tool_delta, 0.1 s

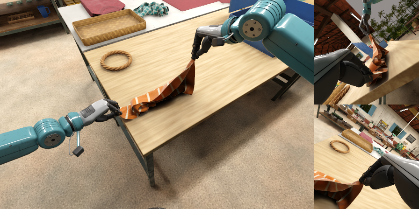R 134 317 461, -20 97 11, -35 -18 92, 0, tips 11 49 122, 22 46 124, 3 50 127. L -147 479 335, 49 75 44, -55 66 -51, 0, tips 14 -42 124, 21 -48 125, 4 -45 125. Base. Head 0 52. Camera 516, 0 79 61, 100 0 0

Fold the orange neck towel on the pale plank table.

R499499493500502499501t510534479i496475484m502483489 L499483484495501498500t507462476i496526484m502513491 B500500500
